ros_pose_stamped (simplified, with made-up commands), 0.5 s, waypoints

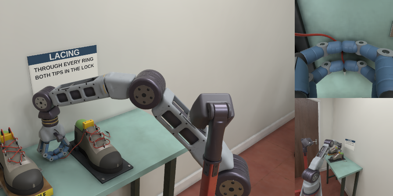R 794 468 2, -3 -1 -100, -11 99 0, 0, tips 18 -8 130, 18 4 132, -18 7 130, -18 -8 130. Base. Camera -189 696 697, 76 -51 -41, -55 -84 2
pose: {position: {x: 0.7937, y: 0.4680, z: 0.0019}, orientation: {x: 0.056, y: -0.998, z: 0.002, w: 0.014}}
gripper: {position: 0.0000}
thumb: {thumb_x: 0.0183, thumb_y: -0.0079, thumb_z: 0.1305}
index: {index_x: 0.0184, index_y: 0.0035, index_z: 0.1315}
middle: {middle_x: -0.0184, middle_y: 0.0074, middle_z: 0.1304}
ring: {ring_x: -0.0184, ring_y: -0.0078, ring_z: 0.1303}
base: {forward: 0.0000, left: 0.0000, turn_left: 0.000}

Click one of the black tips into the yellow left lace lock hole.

pose: {position: {x: 0.7937, y: 0.4680, z: 0.0199}, orientation: {x: 0.058, y: -0.998, z: 0.003, w: 0.012}}
thumb: {thumb_x: 0.0183, thumb_y: -0.0037, thumb_z: 0.1282}
index: {index_x: 0.0184, index_y: -0.0037, index_z: 0.1272}
middle: {middle_x: -0.0184, middle_y: 0.0025, middle_z: 0.1275}
ring: {ring_x: -0.0184, ring_y: -0.0029, ring_z: 0.1274}
base: {forward: 0.0004, left: 0.0002, turn_left: 0.000}
